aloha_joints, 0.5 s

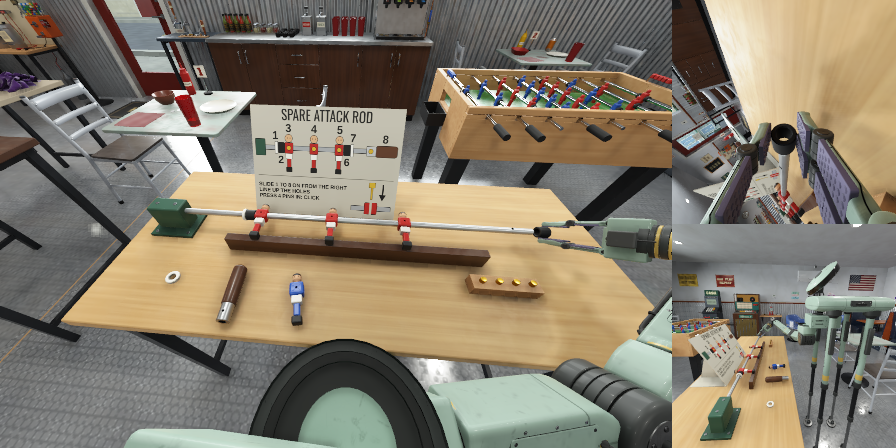R joints 84 74 -46 51 -78 101 44, 650 -491 65, 60 53 -60, -70 -1 -71, 28. Torso joints 605. Base. Camera 235 8 494, 67 7 -74, 10 -99 0
[1.465, 1.298, -0.802, 0.887, -1.360, 1.767, 0.773, 0.23, 0.605, 0.000, 0.000, 0.000]

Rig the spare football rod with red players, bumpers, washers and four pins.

[1.509, 1.235, -0.808, 1.056, -1.356, 1.744, 0.872, 0.17, 0.605, 0.000, 0.000, 0.000]
